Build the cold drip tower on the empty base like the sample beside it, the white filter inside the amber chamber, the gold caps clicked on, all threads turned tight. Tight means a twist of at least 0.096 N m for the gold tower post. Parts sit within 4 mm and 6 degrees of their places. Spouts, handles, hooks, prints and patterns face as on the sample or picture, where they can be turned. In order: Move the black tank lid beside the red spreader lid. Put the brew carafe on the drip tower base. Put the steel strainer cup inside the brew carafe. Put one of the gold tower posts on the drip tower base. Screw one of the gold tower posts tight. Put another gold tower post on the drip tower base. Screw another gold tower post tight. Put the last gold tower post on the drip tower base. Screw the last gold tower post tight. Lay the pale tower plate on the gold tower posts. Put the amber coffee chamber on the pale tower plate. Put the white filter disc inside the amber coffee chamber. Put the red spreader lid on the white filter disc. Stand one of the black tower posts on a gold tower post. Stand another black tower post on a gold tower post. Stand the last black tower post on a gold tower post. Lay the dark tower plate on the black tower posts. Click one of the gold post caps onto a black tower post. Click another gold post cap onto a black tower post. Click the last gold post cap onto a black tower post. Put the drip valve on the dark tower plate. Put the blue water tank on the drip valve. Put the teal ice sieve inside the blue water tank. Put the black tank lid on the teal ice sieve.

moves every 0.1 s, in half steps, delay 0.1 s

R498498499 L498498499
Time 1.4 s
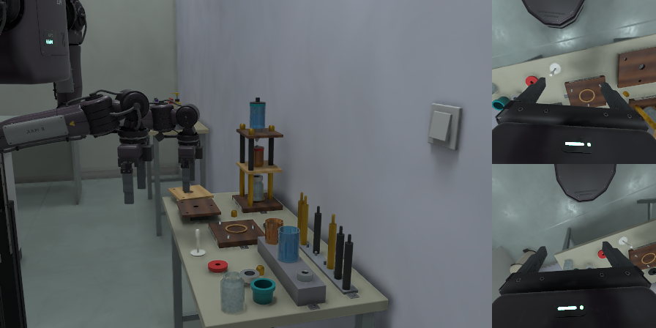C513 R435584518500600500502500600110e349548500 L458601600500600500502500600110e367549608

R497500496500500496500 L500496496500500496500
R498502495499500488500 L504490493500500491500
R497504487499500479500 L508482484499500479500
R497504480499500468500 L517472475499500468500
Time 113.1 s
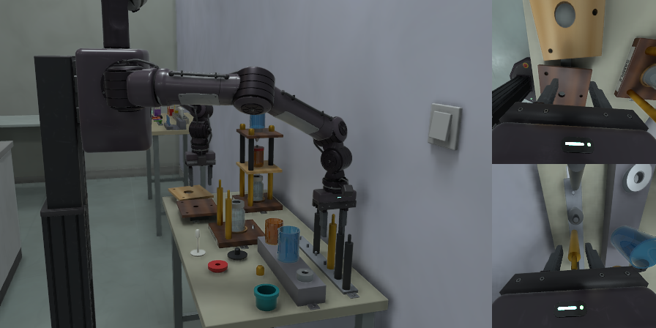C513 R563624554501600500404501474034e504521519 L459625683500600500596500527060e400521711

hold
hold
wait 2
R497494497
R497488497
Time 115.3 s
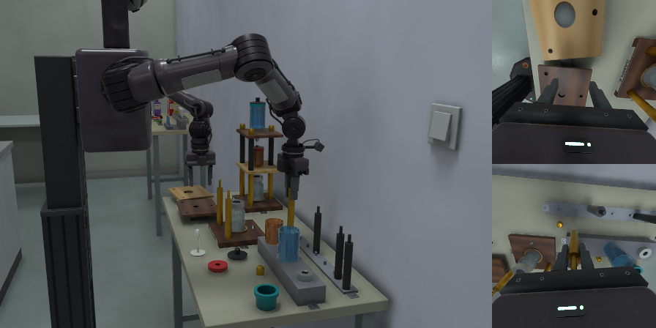C513 R534608590500600500560500420020e502502531 L459625683500600500596500527060e400521711

R453504555500392500500e496500548
R452504554500390500500
R452502554501390501500
R452502554501392501500e487494554
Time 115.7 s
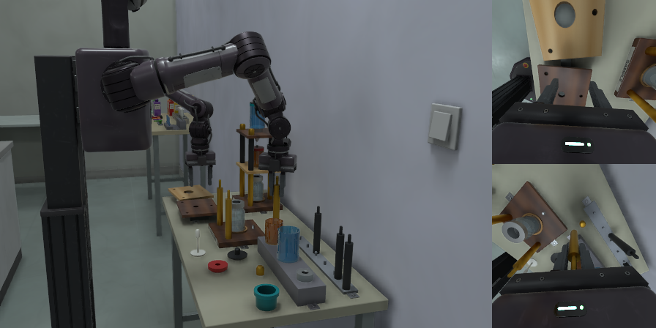C513 R523609604499600500600501501020e501500542 L459625683500600500596500527060e401521711

R452502554501392499500e486498553
R453504552501392499500
R456508549500398500500e480500556
R460512545500410500500e487516546
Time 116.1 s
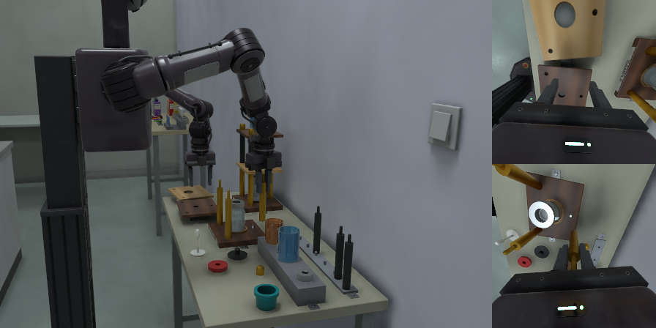C513 R513611616500600499570501572020e497499554 L459625683500600500596500527060e401521711

R468514533501430501500e492524534
R478514523501450501500e492518528
R486512512500472500500e493512521
R493506504500488500500
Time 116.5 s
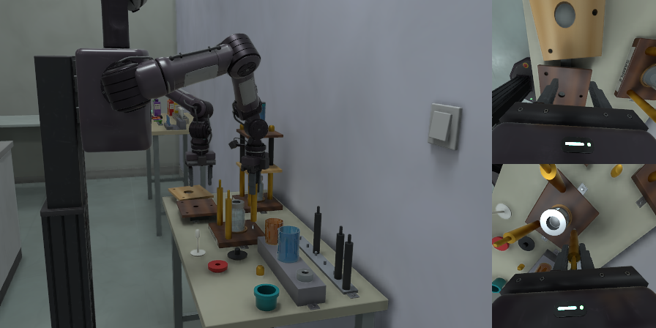C513 R509614621499600499544501590020e495502559 L459625683500600500596500527060e401521711

R497502500
hold
R498498496
hold
hold
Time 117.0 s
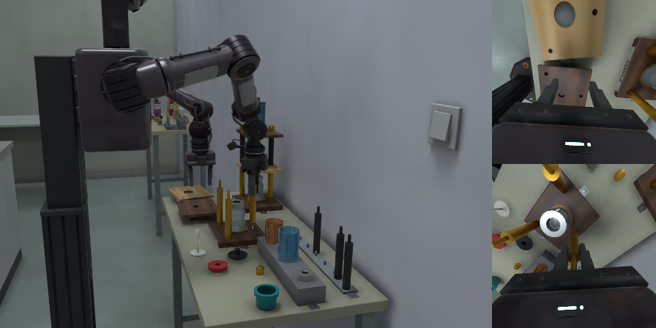C513 R509615621499600499543501590020e495502560 L459625683500600500596500527060e401521711

R500500497500492500500
R500504497501482499500
R498510496501468499500
R498514496500458500500
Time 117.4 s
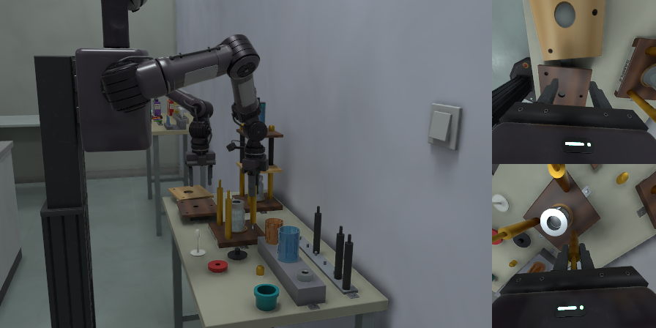C513 R509616621500600500530500595020e495502560 L459625683500600500596500527060e401521711

R499514499500452500500
R500512497501454499500
R498510496500466500500
R498504496500488500500
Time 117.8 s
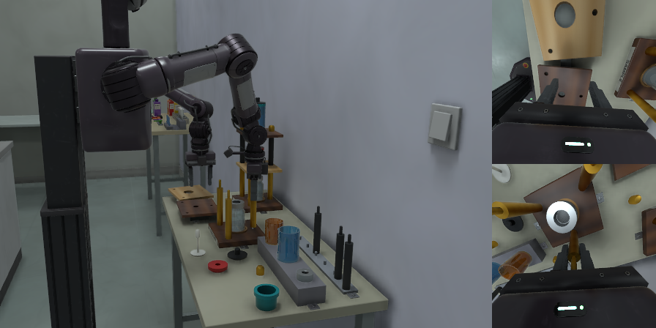C513 R510619621500600500498500600020e493501563 L459625683500600500596500527060e401521711

R497500497500542500500
R497502497500592500500e521542481
R497502497500614500500e526556472
R497500497500620500500
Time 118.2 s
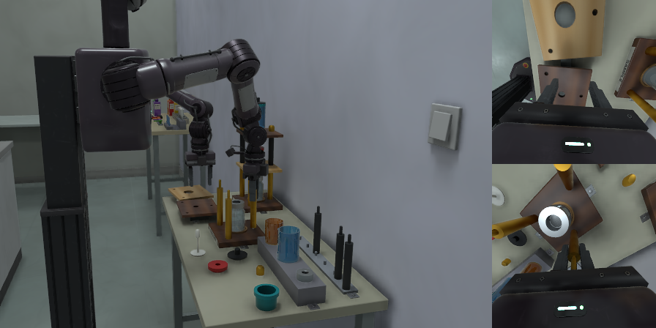C513 R509619621500600500560500580020e497508559 L459625683500600500596500527060e401520711

R497500497501620501500
R499500499501620501500
R499500499500620500500
R499500499500620500500e507532493
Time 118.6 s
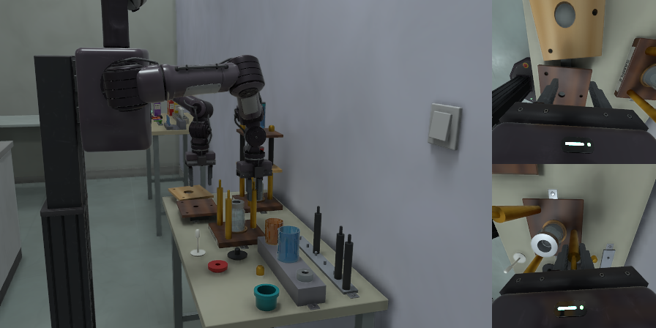C513 R509619621500600500599500514020e500516555 L459625683500600500596500527060e401520711

R499500499500620500500
R500500500501618499500
R501500499501618499500e503532494
R501500499501618499500e500516497
